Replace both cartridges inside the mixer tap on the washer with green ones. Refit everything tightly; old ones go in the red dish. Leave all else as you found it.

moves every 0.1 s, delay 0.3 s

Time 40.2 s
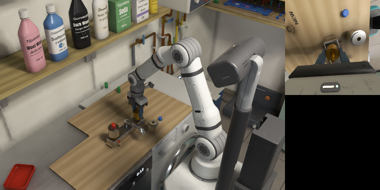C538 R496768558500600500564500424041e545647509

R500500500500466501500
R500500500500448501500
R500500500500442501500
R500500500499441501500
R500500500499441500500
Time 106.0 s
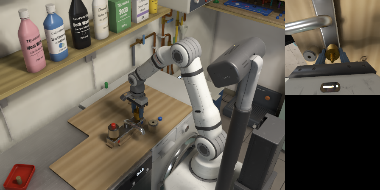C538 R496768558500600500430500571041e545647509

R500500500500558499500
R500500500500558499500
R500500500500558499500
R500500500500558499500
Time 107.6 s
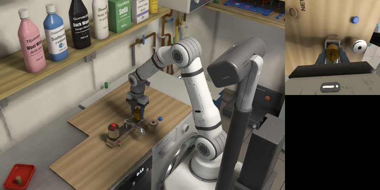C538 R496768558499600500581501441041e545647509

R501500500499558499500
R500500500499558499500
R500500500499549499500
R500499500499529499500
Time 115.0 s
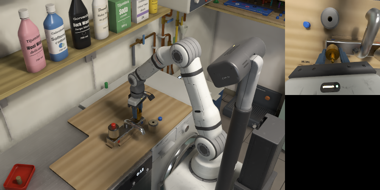C538 R496769558500600500450500413041e544647509

hold
R500500500500492500500
R500500500500472500500
R500499500500453500500
R500499500499445500500
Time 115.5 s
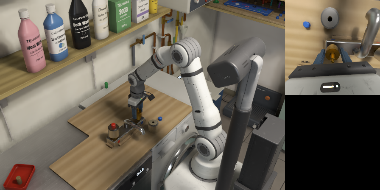C538 R496769558500600500450500413050e544647509

R500500500499444500500
R500500500500444500500
R500500500500443500500
R500499499500443500500
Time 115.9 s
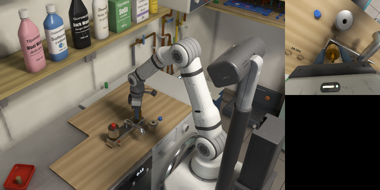C538 R496768558500600500502500400050e544647509

R500500500499443500500
R500500500499444500500
R501500500499444500500
R501500500500443501500
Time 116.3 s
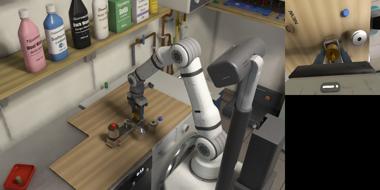C538 R496769557500600500572500431050e544647509

R500500500500443501500
R500500500500444500500
R500500500499444500500
R500500500499443500500
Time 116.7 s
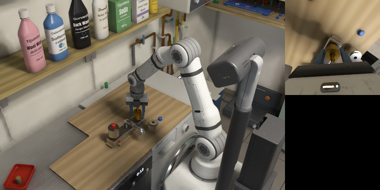C538 R496769557500600500600500503050e544647509

R500499500500443500500
R500499500500444500500
R500500500500444500500
R500500500499444500500
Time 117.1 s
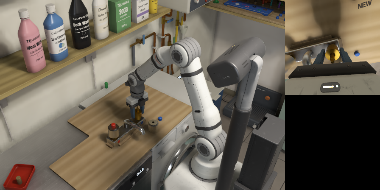C538 R496769558500600500569500573050e544647509

R500500500500443500500
R500499500500443501500
R500500500500443501500
R500500500499444500500
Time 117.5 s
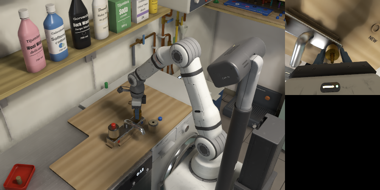C538 R496769558500600500497500600050e544647509

R500500500500452500500
R500500500500472500500
R501500499500490500500
hold
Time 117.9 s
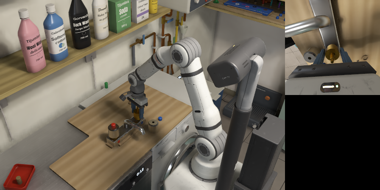C538 R496769558500600500427500568050e544647509

R500499500500500500460
R500499500500500500460
R500500500500500500460
R500500500500501500460
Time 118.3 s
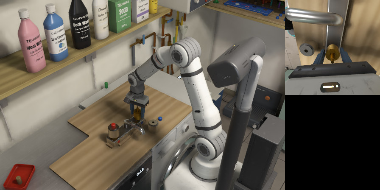C538 R496769557500600500412500547050e544647509

R500500500500501500490
R500500500500500500490
R500500500500508500490
R500500500500527500500
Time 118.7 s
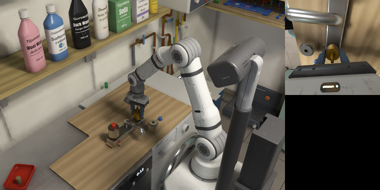C538 R496769557500600500412500547041e544647509

R500500500500545500500
R500500500500553499500
R500500500500554499500
R500500500500554499500
